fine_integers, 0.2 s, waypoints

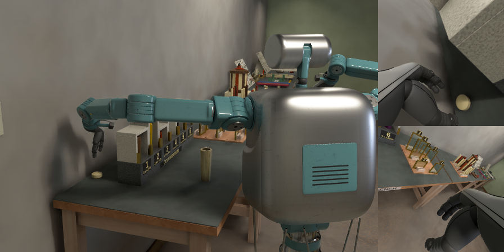R 443 -259 263, -1 -1 -100, 100 -1 -1, 50, tips 15 14 124, 21 80 125, 4 80 125. L 404 703 117, 4 10 -99, -98 18 -2, 57, tips 15 -10 124, 21 -83 125, 4 -83 125. Base. Camera -1158 625 612, 95 -18 -25, -18 -98 1
44253,-25877,26314,-22312,-22080,192,5032,1455,1441,12392,2108,7958,12523,430,7986,12529,40372,70346,11689,-19505,23418,861,5747,1477,-1047,12430,2137,-8281,12517,387,-8305,12509,0,0,0

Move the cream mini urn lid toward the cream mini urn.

44215,-25795,26278,-22317,-22081,201,5115,1448,1428,12375,2179,7925,12517,434,7966,12525,38871,72595,7504,-19345,23418,1039,5701,1484,-1056,12432,2133,-8253,12511,393,-8276,12505,10,-9,-1
